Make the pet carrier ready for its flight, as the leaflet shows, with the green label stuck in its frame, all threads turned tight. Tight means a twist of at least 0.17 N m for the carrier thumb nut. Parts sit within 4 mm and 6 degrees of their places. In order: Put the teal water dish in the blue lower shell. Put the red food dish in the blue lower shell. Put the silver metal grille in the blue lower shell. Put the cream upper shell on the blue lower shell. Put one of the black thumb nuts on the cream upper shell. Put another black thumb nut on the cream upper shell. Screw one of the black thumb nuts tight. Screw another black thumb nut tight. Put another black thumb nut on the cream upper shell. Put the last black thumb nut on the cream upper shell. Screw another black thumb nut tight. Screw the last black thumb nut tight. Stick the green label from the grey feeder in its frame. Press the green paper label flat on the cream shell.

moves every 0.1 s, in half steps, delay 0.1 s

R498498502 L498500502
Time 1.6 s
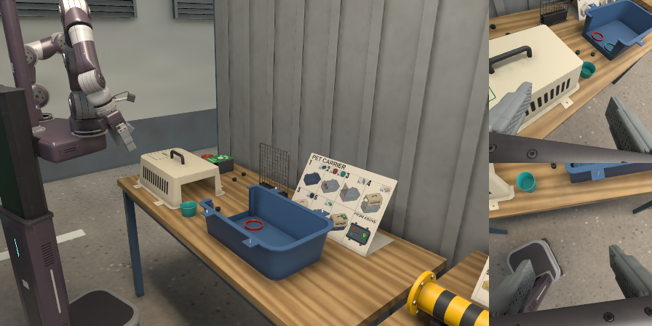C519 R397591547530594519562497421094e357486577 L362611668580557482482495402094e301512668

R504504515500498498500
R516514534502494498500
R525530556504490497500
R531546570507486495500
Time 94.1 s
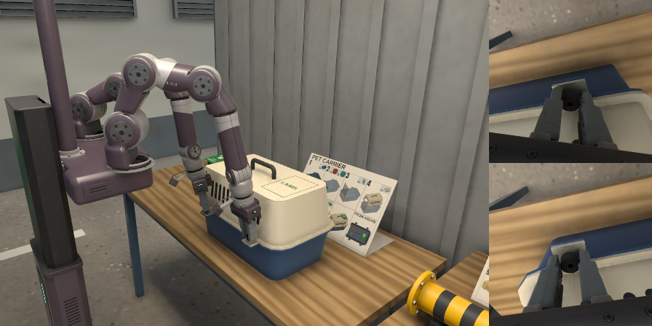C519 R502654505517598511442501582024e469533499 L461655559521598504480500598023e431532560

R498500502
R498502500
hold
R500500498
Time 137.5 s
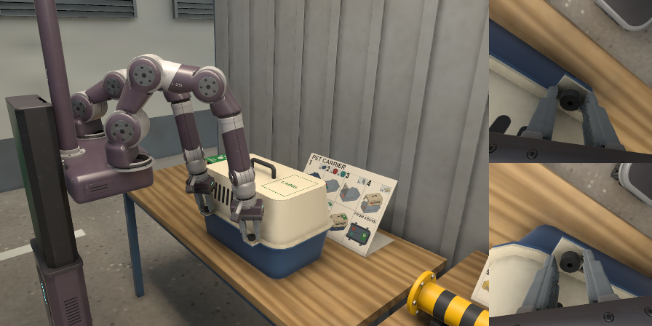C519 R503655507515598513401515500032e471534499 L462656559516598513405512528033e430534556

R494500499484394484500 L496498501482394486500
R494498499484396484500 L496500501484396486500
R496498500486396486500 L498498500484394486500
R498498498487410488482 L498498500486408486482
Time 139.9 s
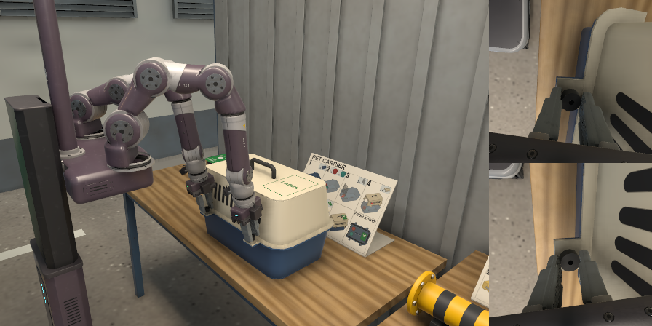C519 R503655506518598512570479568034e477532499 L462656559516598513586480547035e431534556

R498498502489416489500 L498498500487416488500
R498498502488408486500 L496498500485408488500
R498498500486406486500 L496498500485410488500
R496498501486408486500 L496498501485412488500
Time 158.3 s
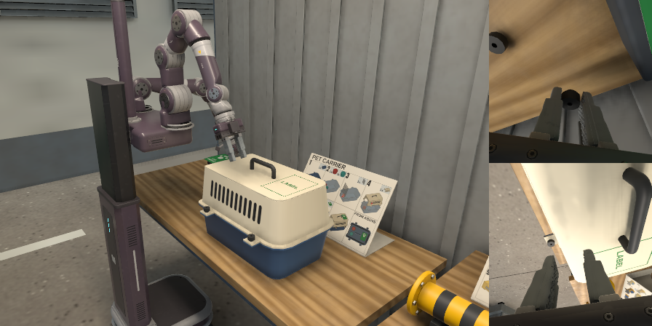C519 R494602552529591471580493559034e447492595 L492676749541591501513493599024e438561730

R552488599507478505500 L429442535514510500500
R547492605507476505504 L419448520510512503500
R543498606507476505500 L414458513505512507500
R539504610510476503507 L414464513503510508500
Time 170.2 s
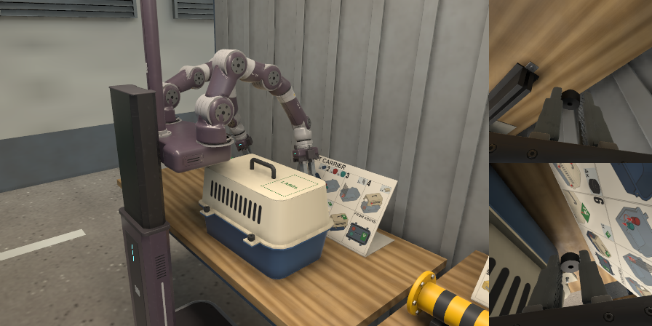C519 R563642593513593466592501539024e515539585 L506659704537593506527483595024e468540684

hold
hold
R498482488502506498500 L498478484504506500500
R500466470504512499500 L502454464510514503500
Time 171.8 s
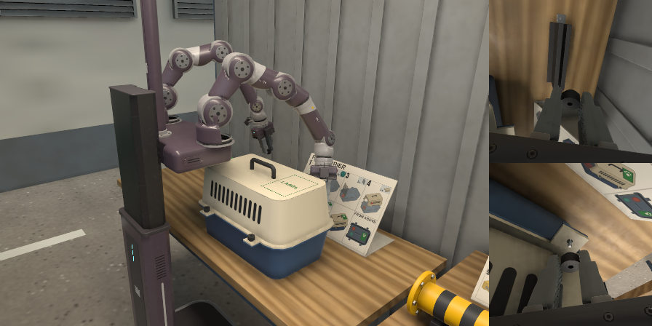C519 R569650559495593463599501487024e527545569 L527632657524597511584474548024e473520642

L535496430488532513500
L531500427486532512500
R496498500 L525506427485532510500
L521512426483532510500
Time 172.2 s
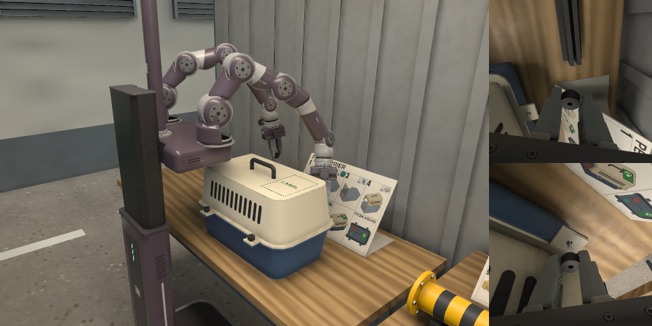C519 R569650559495593463599500487024e527545569 L535632641515599497595487528024e479524637

L511520425481530510500
L501524426479528507500
L489530428477528507500
L479534429475528507500
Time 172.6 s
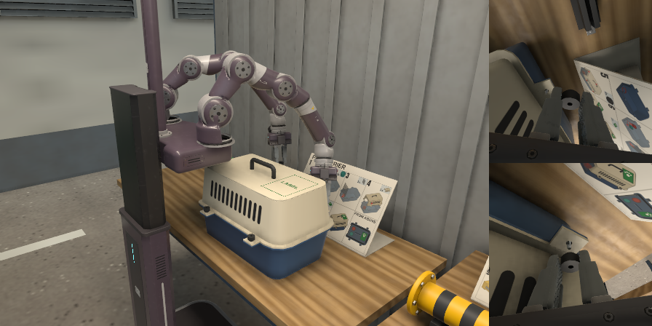C519 R569650559495593463599500487024e527545569 L536637624505598481600496507024e484532633

L470538432475526505500
L467542441477522503500
L473542460482516502500
L480534479486512500500
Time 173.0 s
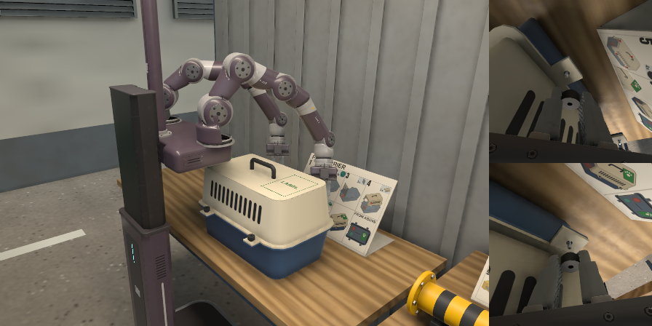C519 R569650559495593463599500487024e527545569 L530646611497594465600499490024e486540631

L487520492
hold
L498500502500500500500
hold
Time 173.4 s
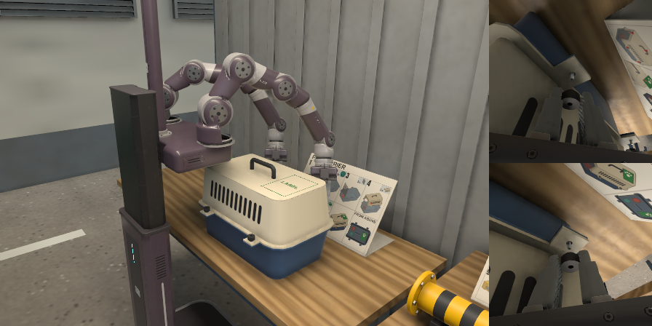C519 R569650559495593463599500487024e527545569 L529649610496593462599499487024e487543631

hold
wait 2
R496498501 L496498501
R496496503 L496498503
hold
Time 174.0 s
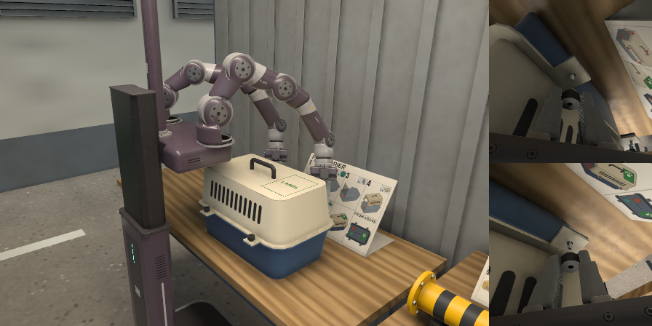C519 R569650560495593463599500487024e526545569 L529649611496593462599499487024e487543631

hold
R496498500
hold
L498498504
L497496510
L496496514
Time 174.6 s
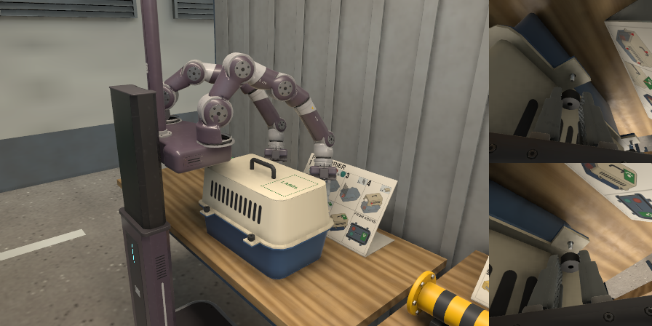C519 R569650560495593463599500487024e526545569 L529649611496593462599499487024e487543632

L497498510
hold
hold
hold
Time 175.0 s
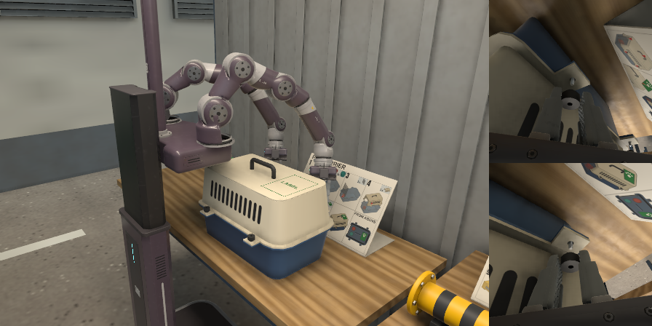C519 R569650560495593463599500487024e526545569 L529649613496593462599499487024e487543633

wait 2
R500500502 L498500502
R502502502 L498504502
R500506502 L498510500
R498508500 L498514500
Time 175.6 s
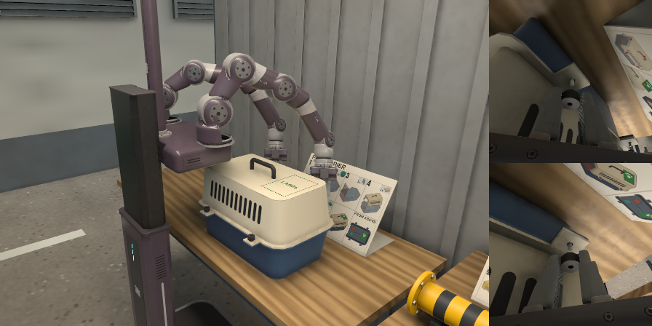C519 R569651560495593463599500487024e527546570 L529650613496593462599499487024e487544633

R498512500 L496518500
R498512500 L496516500
R498508502 L498512500
R496506500 L498508502
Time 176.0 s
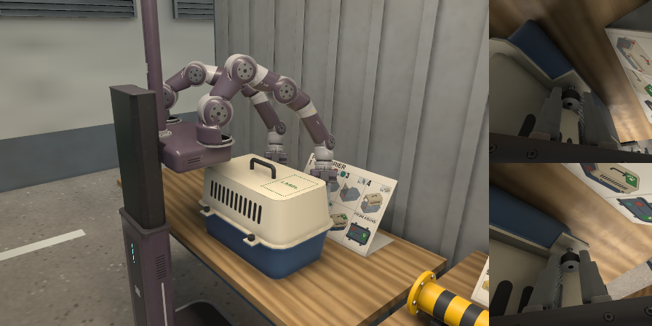C519 R569653560495593463599500487024e528548570 L529654613496593462599499487024e488547633

L498506502
L498504500
R496498498
R496500498 L498502502
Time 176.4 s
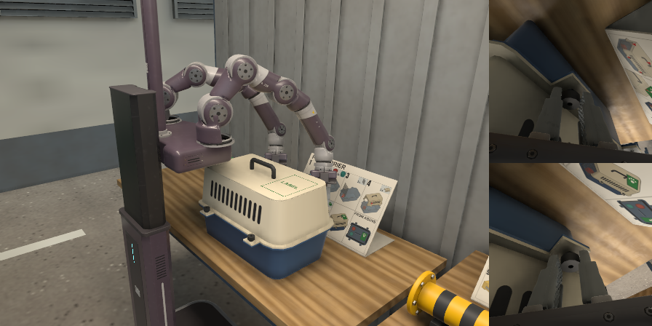C519 R569654560495593463599500487024e528549570 L529655613496592462599499487024e488548633

hold
hold
R496500500508502503510 L496504500512502503510
R498500500517506506509 L496504500521506507509
R498500500521508509500 L496502500523506509500
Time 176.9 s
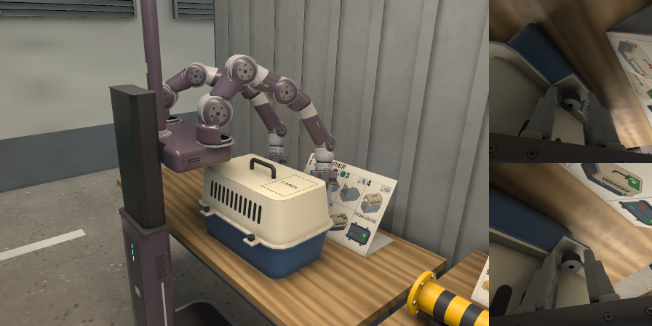C519 R569655560492595469599504486033e529548568 L529655613492595469599503485033e488548630

R498498500521506509500 L496500500523506509500
R498496502521506509500 L496500500523508509500
R498496504521500509500 L494500499523500511500
R496498501517466510500 L496498500521460513500
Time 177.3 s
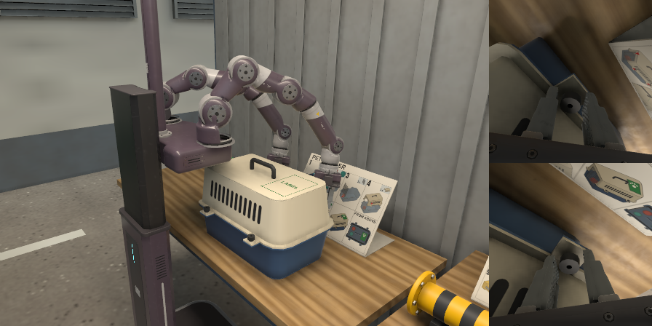C519 R569655560485598485598513484033e531547563 L529656612484598486598513484033e490550624

R498498500515432512500 L496498500519418512500
R496498501515414512500 L496498501519400512500
R496498501515412512500 L496500501518398514500
R498496500515412510500 L496498500518396514500
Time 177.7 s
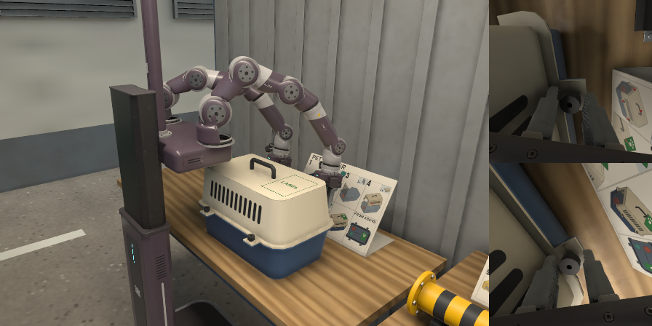C519 R569655560484598487589520542033e532547562 L529656612483598488584521551033e490550623

R498498500515412510500 L498498500517402512500
R498498500515412512500 L498498500511438507500
R496498500511426509485 L496498500502486502485
R496498501500490500500 L498498500493540495500
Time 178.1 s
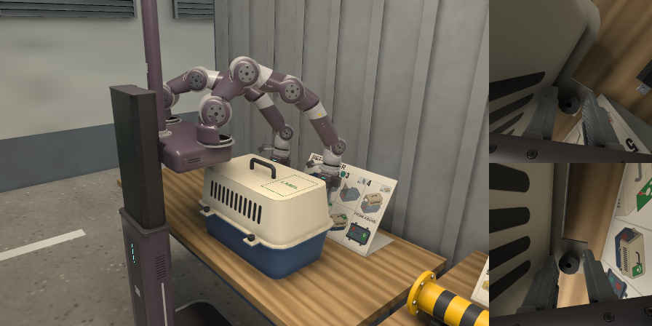C519 R569655560484598488546519587032e533546562 L529656612483598488551520583026e490550623

R498498502489560493500 L498498502485580488500
R498498502485594488500e494510499 L498498500482596486500e502500502
R498498502484602486500 L498498500481600488500
R498498502484602486500 L496498500481600488490
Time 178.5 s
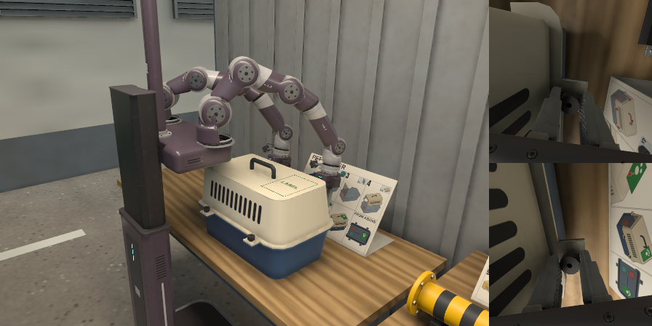C519 R569655560484598487586520547025e532547562 L529656612483598488593520532026e490550623

R498498502484604486490 L496498500481600488500
R498498502484602486500 L496498500481598488500
R498498502484602486500 L496498500484598486500
R498498502484602486500 L494498499482598486500
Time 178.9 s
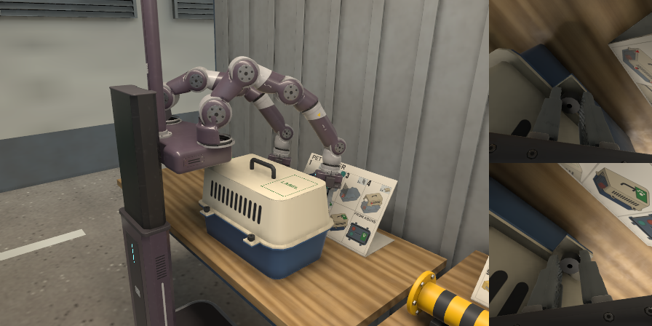C519 R569655560483598487596513474024e532547562 L529656612484598488590510458025e490550623

R498498502484604486500 L494498499481600488500
R500500502484600486500 L494498501483600488500
R500498502485586488510 L494498501485586490510
R500498502497516496509 L494498501496516498509
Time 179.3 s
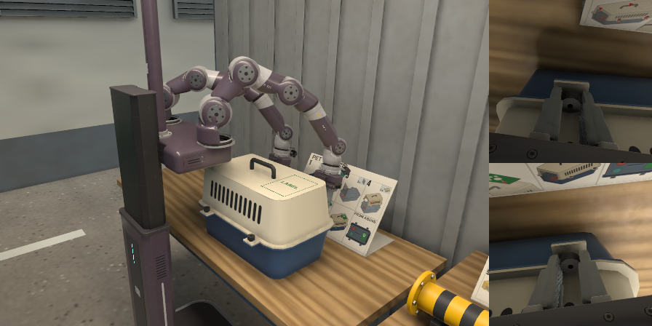C519 R569655560483598487554499416034e532548562 L529656612484598488540496409028e490550623

R496498501509442507500e498506500 L494498501509442507500e502500502
R496498500515408512500 L496498501515408512500
R498498500517400512500 L498498500517400512500
R498496500517400512500 L498498500517400512500
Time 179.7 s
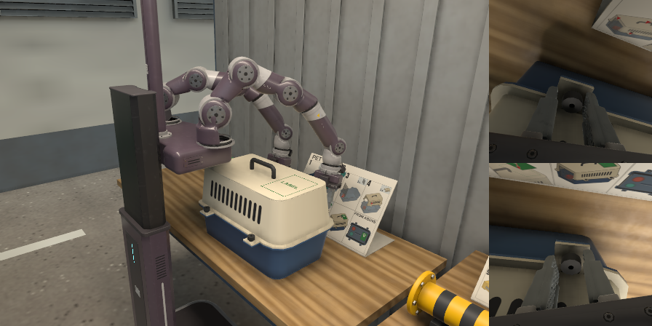C519 R569655560484598487590510458033e532548562 L529656612484598488583507445033e490550623

R496498500517400512500 L496498500519400512500
R498498500517400512500 L496498500518402514500
R498498500517402512500 L498498500517402512500
R498498502517400512500 L498498502517400512500
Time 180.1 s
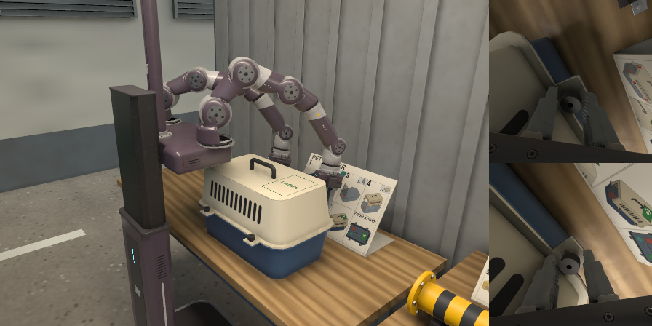C519 R569655560484598487592519533033e532547562 L529656612484598488597518518033e490550623

R496498501517402512500 L496498501517402512500
R496496501516400514500 L496498500518400514500
R498496500513412512485 L496498500515414512485
R498498500502484502500 L498498500502484502500
